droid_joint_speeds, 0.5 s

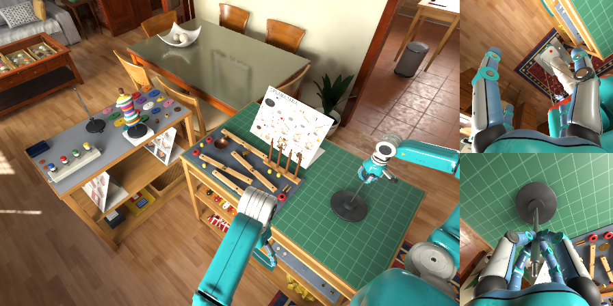R joints 80 121 -96 106 -75 73 160, 278 -612 234, 1 -1 -100, 95 30 0, 6, tips 0 -10 123, 8 0 123, 0 9 122, -11 0 122. L joints 114 25 -68 74 -68 103 -14, 418 -14 429, 0 0 -100, -1 -100 0, 126, tips 0 73 123, 73 0 123, 0 -73 123, -73 0 123. Torso joints 488. Base. Camera 269 222 1133, 45 -47 -76, -74 -67 -2

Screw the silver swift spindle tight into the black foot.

[0.00, -0.01, 0.00, 0.00, 0.00, 0.00, 0.01, 0.92, 0.000, -0.041, 0.024, 0.052, -0.003, 0.033, 0.000, 0.053, 0.034, -0.051, -0.004, 0.031, 0.00, 0.00, 0.00, 0.00, 0.00, 0.00, 0.00, 0.00, 0.000, 0.000, 0.000, 0.000, 0.000, 0.000, 0.000, 0.000, 0.000, 0.000, 0.000, 0.000, 0.000, 0.000, 0.000, 0.000]
